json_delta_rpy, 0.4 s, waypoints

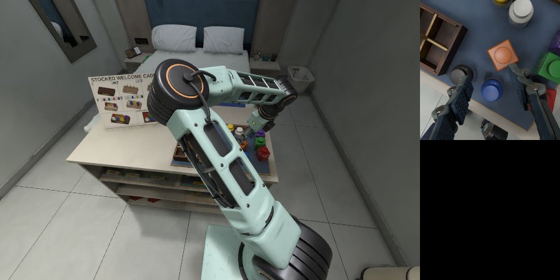R 483 33 939, 16 22 -96, 69 -72 -4, 56. Base. Camera -3 144 1479, 64 8 -76, 12 -99 0

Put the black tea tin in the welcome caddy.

{"arm": {"position": {"x": 3.7, "y": -104.1, "z": -17.7}, "rotation": {"roll": -5.8, "pitch": 2.6, "yaw": -20.8}}, "base": {"forward": 0.0, "left": -0.1, "turn_left": 0.0}}
